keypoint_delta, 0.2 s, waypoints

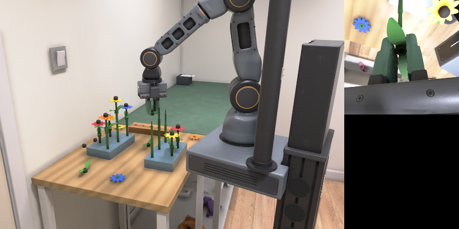R -69 316 1014, 0 100 0, 96 0 28, 15. Base. Camera 544, 0 31 95, 100 -1 0

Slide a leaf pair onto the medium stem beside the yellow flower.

R501506500501500501492501498 B500500500
